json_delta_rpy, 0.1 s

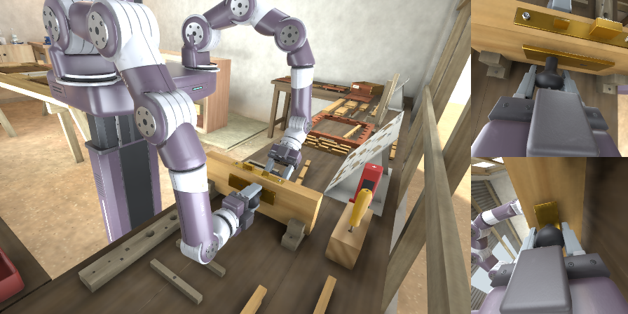R 407 26 100, 1 100 0, 0 0 -100, 49. L 408 138 89, 0 -71 -70, -100 1 0, 50. Base. Camera 655 -482 504, -48 75 -45, 82 56 7

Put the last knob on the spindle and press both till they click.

{"right": {"grip": 0.42}, "left": {"grip": 0.43}}
